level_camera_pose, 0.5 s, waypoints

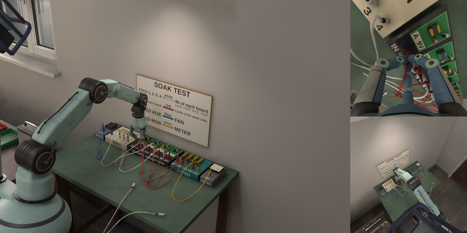R -165 1048 1784, 1 100 1, 100 -1 -10, 1, tips 0 -10 145, 8 3 146, -7 2 145. Base. Camera 1131, 1 45 89, 100 -3 0
R459762696501600501600499490001t500500500i500500500m500500500 B500500500

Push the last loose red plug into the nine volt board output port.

R459764696501600500600499490000t500509499i493499498m505500499
